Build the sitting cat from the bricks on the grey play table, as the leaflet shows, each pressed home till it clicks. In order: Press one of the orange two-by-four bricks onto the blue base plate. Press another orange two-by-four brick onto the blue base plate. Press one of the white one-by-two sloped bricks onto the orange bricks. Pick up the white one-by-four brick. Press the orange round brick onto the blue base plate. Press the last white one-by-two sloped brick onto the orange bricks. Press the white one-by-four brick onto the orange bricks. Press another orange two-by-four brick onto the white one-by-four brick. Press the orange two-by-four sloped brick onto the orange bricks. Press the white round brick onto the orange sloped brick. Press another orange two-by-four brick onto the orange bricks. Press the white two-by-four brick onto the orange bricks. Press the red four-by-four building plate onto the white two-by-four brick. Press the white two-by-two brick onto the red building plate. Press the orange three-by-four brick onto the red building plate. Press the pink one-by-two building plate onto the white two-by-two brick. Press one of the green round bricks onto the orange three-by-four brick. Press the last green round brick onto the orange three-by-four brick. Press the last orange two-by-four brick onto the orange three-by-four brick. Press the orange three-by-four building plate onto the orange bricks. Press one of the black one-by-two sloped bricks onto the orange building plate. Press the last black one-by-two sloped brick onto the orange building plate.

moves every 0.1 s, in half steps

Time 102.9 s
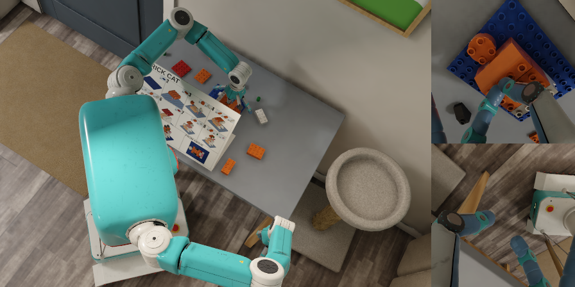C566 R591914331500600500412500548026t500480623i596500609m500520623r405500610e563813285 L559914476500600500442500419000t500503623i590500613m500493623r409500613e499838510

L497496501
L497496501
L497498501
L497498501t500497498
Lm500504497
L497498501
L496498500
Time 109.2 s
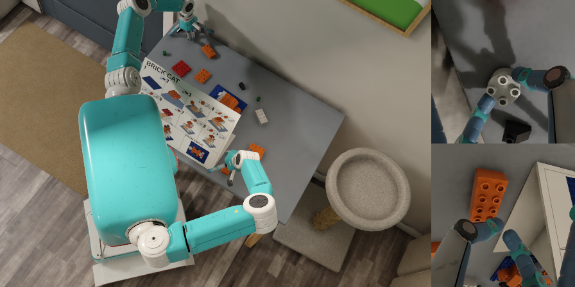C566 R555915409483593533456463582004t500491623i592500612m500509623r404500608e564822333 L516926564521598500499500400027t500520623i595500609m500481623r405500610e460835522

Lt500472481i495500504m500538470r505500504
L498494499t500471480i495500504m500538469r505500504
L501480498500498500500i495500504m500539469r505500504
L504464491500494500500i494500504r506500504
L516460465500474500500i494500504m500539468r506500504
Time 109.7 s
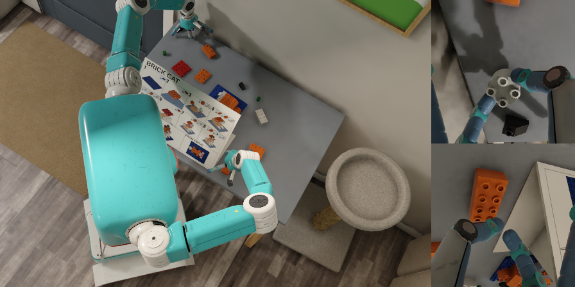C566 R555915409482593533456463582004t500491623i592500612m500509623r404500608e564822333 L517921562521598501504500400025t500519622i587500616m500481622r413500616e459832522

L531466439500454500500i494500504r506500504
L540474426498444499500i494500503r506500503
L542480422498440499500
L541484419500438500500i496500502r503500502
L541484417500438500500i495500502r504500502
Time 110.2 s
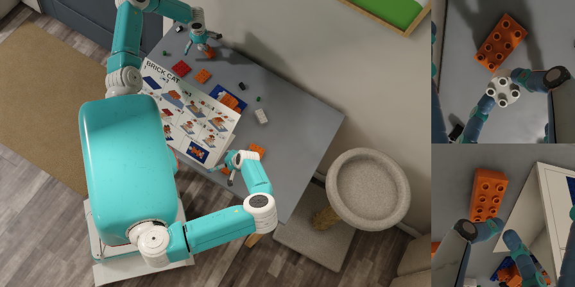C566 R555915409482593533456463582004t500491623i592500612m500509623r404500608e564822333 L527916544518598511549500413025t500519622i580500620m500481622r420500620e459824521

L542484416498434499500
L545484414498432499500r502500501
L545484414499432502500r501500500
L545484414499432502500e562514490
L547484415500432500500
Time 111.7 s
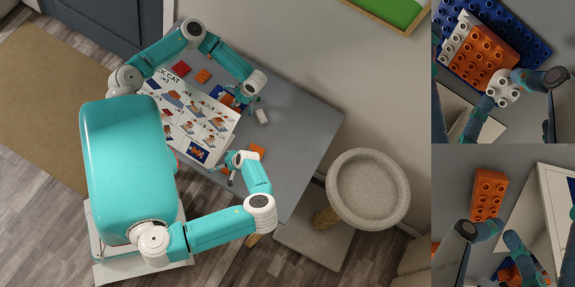C566 R555915409482593533456463582004t500491623i592500612m500509623r404500608e564822333 L565911472484598514565500576025t500519622i576500621m500481622r425500622e511841500

L514522469500476500500e521522474
L503520488
L499508497
L500500500
hold
L498498499
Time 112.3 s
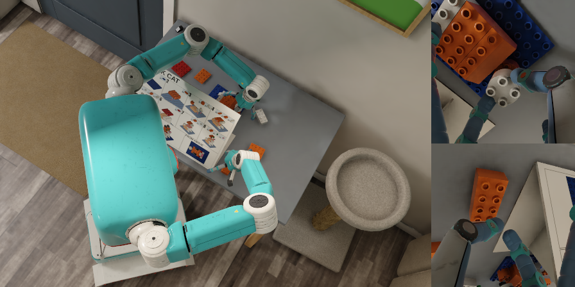C566 R555915409482593533456463582004t500491623i592500612m500509623r404500608e564822333 L567915470483598513560500580025t500519622i576500621m500481622r425500622e514844496

hold
hold
L497504501500498500500
L496512500
L496514499
L498508499
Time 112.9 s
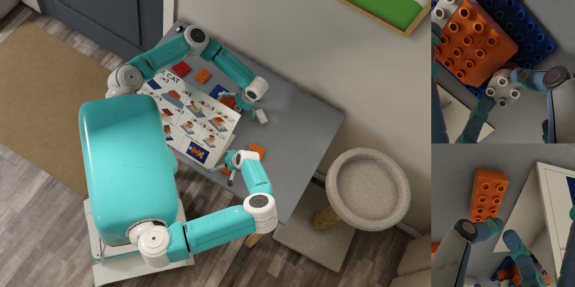C566 R555915409482593533456463582004t500491623i592500612m500509623r404500608e564822333 L566918470483598512559500581025t500519622i576500621m500481622r425500622e514845496

L498504499
L498504499
L498504499
hold
hold
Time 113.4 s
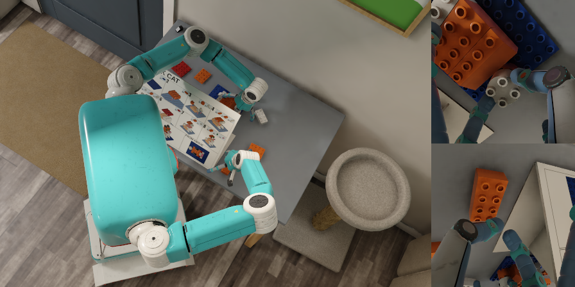C566 R555915409483593533456463582004t500491623i592500612m500509623r404500608e564822333 L566919470483598513559500581025t500519622i576500621m500481622r425500622e514846496

L499508502
L499514502
L497518501
L498518499
L498518499
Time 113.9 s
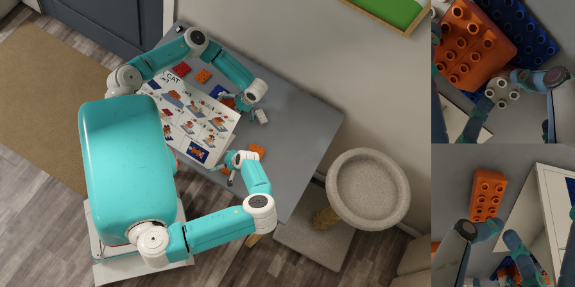C566 R555914409483593533456463582004t500491623i592500612m500509623r404500608e564822333 L566920470483598513559500581024t500518621i576500621m500481622r425500622e514847495

hold
hold
L498510499t500485492m500524487
L498502499t500500501m500501500
L498500499t500501500m500499500
Lt500502500m500498500
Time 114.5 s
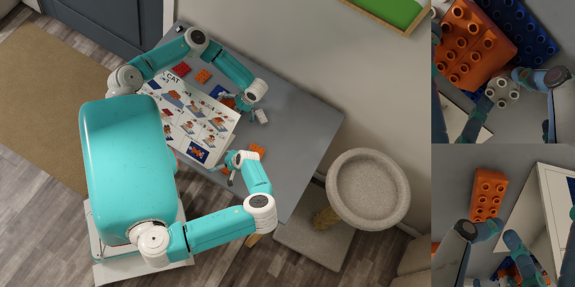C566 R555915409482593533456463582004t500491623i592500612m500509623r404500608e564822333 L566920470483598512559500581029t500521622i576500621m500478623r425500622e514847496

L498498499t500503499m500498499
L498492499t500504500i501500499m500496500r499500499
L500478500t500503500
L499462502499500497500i508500496m500496501r492500496
L498434506496500494500t500502501i510500495r490500495
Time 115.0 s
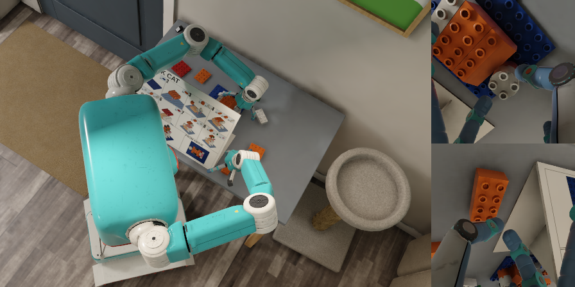C566 R555915409482593533456463582004t500491623i592500612m500509623r404500608e564822333 L566916470484598512559500581037t500524622i577500620m500475622r423500620e514845497

L496408509493502491500t500503501i514500492r486500492
L499398514487504484500t500503501
L497406518484504481500t500502501i508500494m500499500r492500494
L498430516487504484500i506500495r494500495
L498456510491502490500i505500496m500499500r495500496
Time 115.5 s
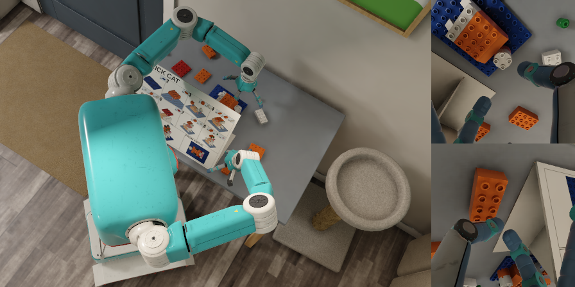C566 R555915409483593533456463582004t500491623i592500612m500509623r404500608e564822333 L566893474498600502561500579042t500528623i592500611m500473623r408500612e504833507

L499480504496500494500i503500498r497500498
Li502500499
L497498501500500500500i501500499r499500499
Lr499500499
R498500499
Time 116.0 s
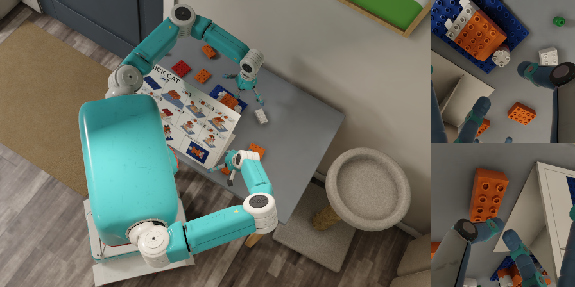C566 R555915409482593533456463582004t500491623i592500612m500509623r404500608e564822333 L566891474500600500562500579042t500528623i594500610m500472623r404500609e502832508

R500514500
R502530501 Li502500498
R502534501e497524512 Li502500498
R501528498 Li502500498
R504512491 L498496499i502500498
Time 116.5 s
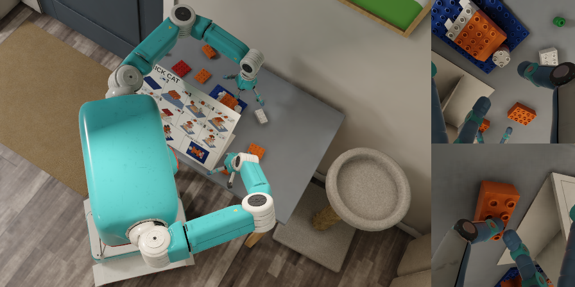C566 R556922409482593533456463582003t500493623i592500612m500509623r404500608e564827335 L566891474500600500562500579042t500528623i592500612m500472623r404500608e502832508

R509502478 Li504500496
R514500471
R514500469t500498501
R514498471t500497501
R510498474t500496502
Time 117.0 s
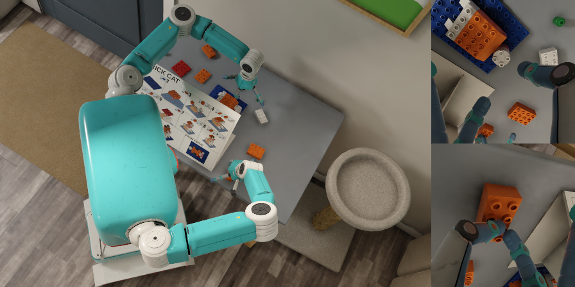C566 R560922402483593533456463582002t500494622i592500612m500509623r404500608e566827328 L566891474500600500562500579042t500528623i592500612m500472623r404500608e502832508

R506498485
Rt500496502
Rt500495502
hold
R498498499
R500482500t500495502
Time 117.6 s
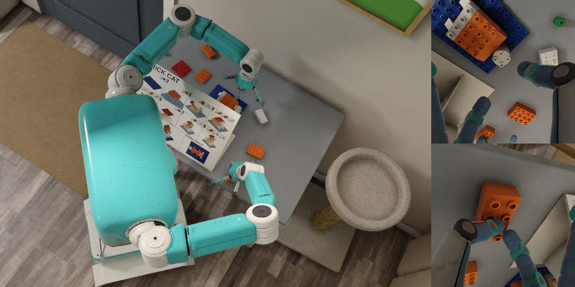C566 R561922400482593533456463582004t500491623i592500612m500509623r404500608e566827326 L566891474500600500562500579042t500528623i592500612m500472623r404500608e502832508

R500466500496498499500t500491502m500504500
R500458500487478490500t500487500m500512500e493462519
R500460500475456482500t500484499m500519500e485462544
R500476500468444472500e476468566
R501494498468440468500e471478573
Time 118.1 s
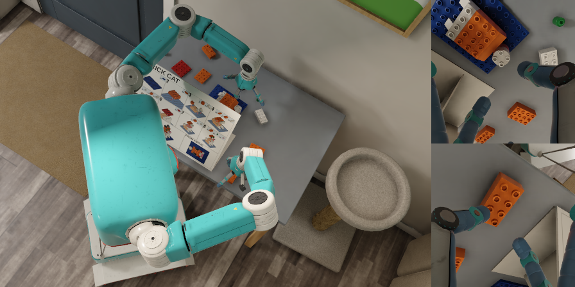C566 R561914399491599509426487566039t500473623i592500612m500525623r404500608e563818334 L566891474500600500562500579042t500528623i592500612m500472623r404500608e502832508

R499508497477454476500
R501512498489474485500
R501508498
R497502501499498497500
hold
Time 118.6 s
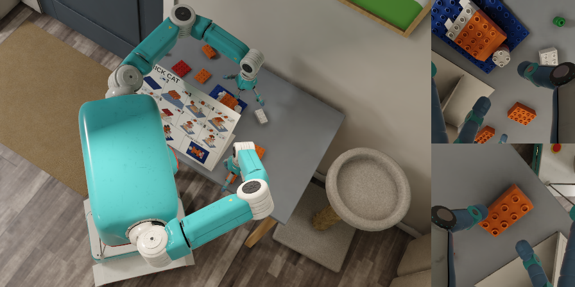C566 R561917399500600500415500553043t500472623i592500612m500528623r404500608e560818342 L566891474500600500562500579042t500528623i592500612m500472623r404500608e502832508

hold
hold
R496516499
R494534498500502500500t500505500m500495500e497522512
R496540499t500512500m500488500
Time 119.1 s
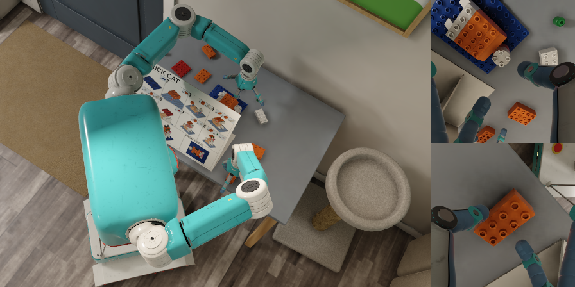C566 R561921399500600500415500553042t500472623i592500612m500528623r404500608e560820344 L566891474500600500562500579042t500528623i592500612m500472623r404500608e502832508

R498534499t500509497i503500497m500487496r501500501
R498520499t500503500i504500496m500497500r499500500
Rt500507497m500490496r500500501
Rt500519491i502500498m500475487r504500504
Rt500529482i499500501m500462472r506500505
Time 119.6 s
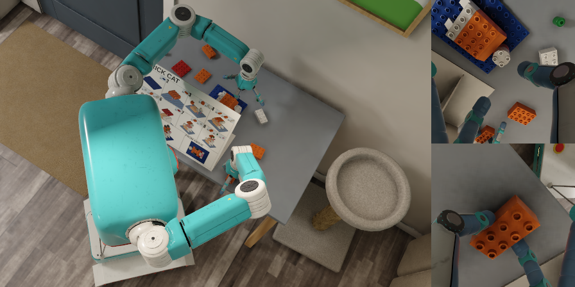C566 R561926399500600500416500554026t500481623i591500613m500520623r405500610e559824345 L566891474500600500562500579042t500528623i592500612m500472623r404500608e502832508

R498496499t500531478i497500502m500459466
R499482497i496500503r505500504
R502464494t500529479i496500503r505500504
R511438478i494500504r505500504
R522418461i496500503r506500504e511432451
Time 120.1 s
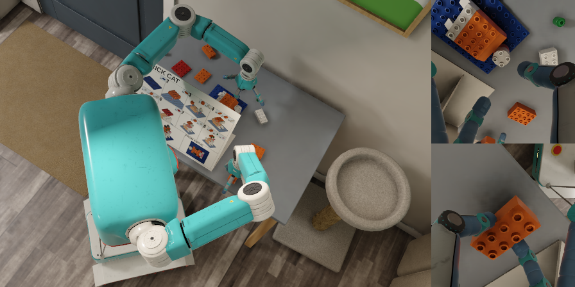C566 R562918397500600500416500554025t500482622i587500616m500520623r412500615e561819341 L566891474500600500562500579042t500528623i592500612m500472623r404500608e502832508

R532406446i498500501r503500502e510424437
R536404437i499500501r502500501e508430426
R538402431i499500500r502500501e503434415
R538404431e498442413
R540404432t500528480r504500502e493450415
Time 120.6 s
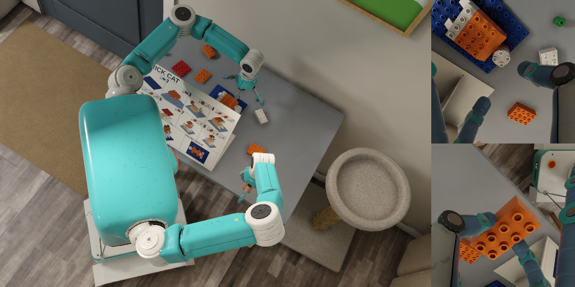C566 R573890378500600501415500553025t500482622i581500620m500520623r417500618e562799320 L566891474500600500562500579042t500528623i592500612m500472623r404500608e502832508

R539404434e487454419
R536410437r504500502e483460429
R531418443
R523440458r504500502
R515462474498502499500
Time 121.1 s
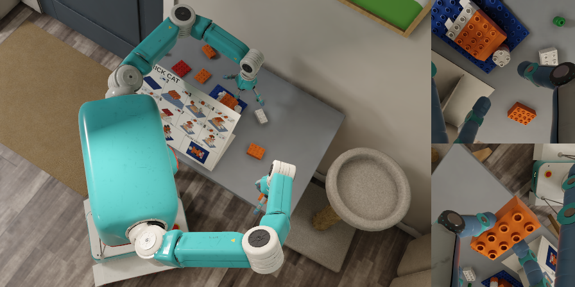C566 R582870363500600501415500553025t500482622i580500621m500520623r422500621e558789301 L566891474500600500562500579042t500528623i592500612m500472623r404500608e502832508

R507482488
hold
hold
hold
B500500503
B502500510
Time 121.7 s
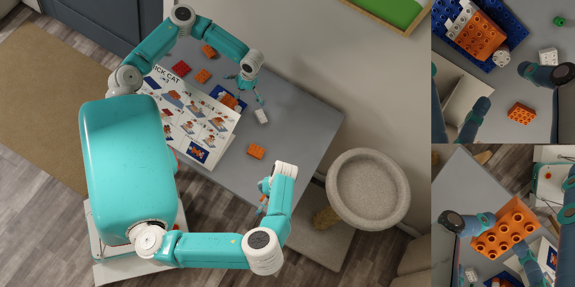C566 R582869362500600500416500554025t500482622i580500621m500520623r423500622e557789300 L566891474500600500561500579042t500528623i592500612m500472623r404500608e502832508

B504500522
R497498501 B505501535
R497496503 B506502545
L498498504 B508504551
L499498502 B510506558
